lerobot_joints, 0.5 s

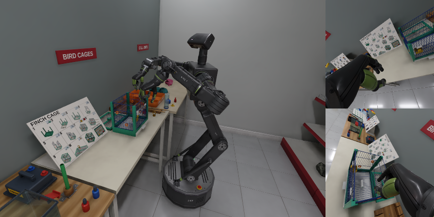R joints 97 29 -88 103 76 -55 38, 495 29 302, 1 13 -99, 73 68 10, 6, tips 15 31 124, 15 62 125, 6 43 74, -10 40 66, -22 39 59. L joints 141 96 -111 123 85 -85 27, 374 409 356, -1 1 -100, -100 0 1, 23, tips 15 -28 124, 23 -65 126, 6 -66 125, -10 -40 66, -21 -38 59. Torso joints 473. Base. Camera 285 1256 691, 1 -91 -41, -100 -3 5
{"right_j1.pos": 96.7, "right_j2.pos": 29.0, "right_j3.pos": -88.4, "right_j4.pos": 102.7, "right_j5.pos": 76.1, "right_j6.pos": -55.2, "right_j7.pos": 38.3, "right_grip.pos": 7, "right_thumb_x.pos": 15.0, "right_thumb_y.pos": 31.4, "right_thumb_z.pos": 124.1, "right_index_x.pos": 15.5, "right_index_y.pos": 62.4, "right_index_z.pos": 125.5, "right_middle_x.pos": 6.4, "right_middle_y.pos": 43.2, "right_middle_z.pos": 73.7, "right_ring_x.pos": -9.7, "right_ring_y.pos": 39.9, "right_ring_z.pos": 66.0, "right_little_x.pos": -21.7, "right_little_y.pos": 39.4, "right_little_z.pos": 59.1, "left_j1.pos": 140.6, "left_j2.pos": 96.0, "left_j3.pos": -111.0, "left_j4.pos": 122.7, "left_j5.pos": 84.8, "left_j6.pos": -84.9, "left_j7.pos": 26.7, "left_grip.pos": 24, "left_thumb_x.pos": 15.3, "left_thumb_y.pos": -27.8, "left_thumb_z.pos": 124.3, "left_index_x.pos": 23.5, "left_index_y.pos": -65.2, "left_index_z.pos": 125.7, "left_middle_x.pos": 6.1, "left_middle_y.pos": -65.6, "left_middle_z.pos": 125.1, "left_ring_x.pos": -9.9, "left_ring_y.pos": -40.2, "left_ring_z.pos": 65.7, "left_little_x.pos": -21.1, "left_little_y.pos": -38.5, "left_little_z.pos": 59.1, "t1.pos": 473.2, "forward.pos": 0.0, "left.pos": 0.0, "turn_left.pos": 0.0}

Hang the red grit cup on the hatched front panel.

{"right_j1.pos": 96.9, "right_j2.pos": 40.2, "right_j3.pos": -91.6, "right_j4.pos": 114.2, "right_j5.pos": 65.1, "right_j6.pos": -62.4, "right_j7.pos": 57.0, "right_grip.pos": 7, "right_thumb_x.pos": 14.9, "right_thumb_y.pos": 30.6, "right_thumb_z.pos": 124.2, "right_index_x.pos": 15.4, "right_index_y.pos": 62.2, "right_index_z.pos": 125.4, "right_middle_x.pos": 6.3, "right_middle_y.pos": 43.1, "right_middle_z.pos": 73.3, "right_ring_x.pos": -9.8, "right_ring_y.pos": 39.8, "right_ring_z.pos": 66.0, "right_little_x.pos": -21.6, "right_little_y.pos": 39.5, "right_little_z.pos": 59.1, "left_j1.pos": 140.5, "left_j2.pos": 96.0, "left_j3.pos": -111.1, "left_j4.pos": 122.5, "left_j5.pos": 84.7, "left_j6.pos": -84.7, "left_j7.pos": 26.6, "left_grip.pos": 23, "left_thumb_x.pos": 15.4, "left_thumb_y.pos": -27.9, "left_thumb_z.pos": 124.3, "left_index_x.pos": 23.5, "left_index_y.pos": -65.2, "left_index_z.pos": 125.7, "left_middle_x.pos": 6.0, "left_middle_y.pos": -66.3, "left_middle_z.pos": 125.2, "left_ring_x.pos": -9.9, "left_ring_y.pos": -40.2, "left_ring_z.pos": 65.9, "left_little_x.pos": -20.9, "left_little_y.pos": -38.5, "left_little_z.pos": 59.1, "t1.pos": 472.8, "forward.pos": -0.1, "left.pos": 0.0, "turn_left.pos": 0.0}
